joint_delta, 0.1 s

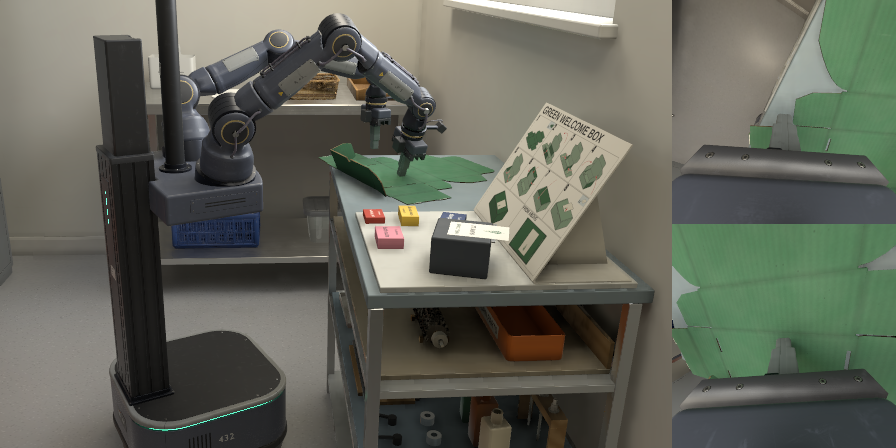R joints 13 44 1 78 0 56 -10, 555 -259 17, 2 34 -94, -5 -94 -34, 0. L joints -14 71 25 46 -43 79 36, 609 -28 40, -1 0 -100, -5 -100 0, 0. Torso joints 516. Base. Camera -595 -1858 554, 48 81 -34, 87 -50 2

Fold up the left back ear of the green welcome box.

R501503500502500497500501 L499498499504499497503500 B500500500
